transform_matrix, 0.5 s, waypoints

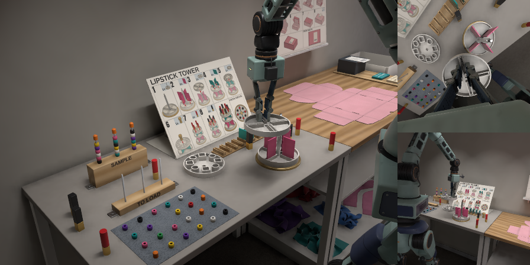R 428 -221 939, 0 1 -100, -78 -62 0, 12. Base. Camera 148 854 1408, 38 -82 -43, -91 -41 -3
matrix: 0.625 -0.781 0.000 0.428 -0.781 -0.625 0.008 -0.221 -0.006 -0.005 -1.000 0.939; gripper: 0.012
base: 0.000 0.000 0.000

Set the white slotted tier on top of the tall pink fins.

matrix: 0.860 -0.511 -0.001 0.422 -0.511 -0.860 0.003 -0.298 -0.002 -0.002 -1.000 0.980; gripper: 0.000
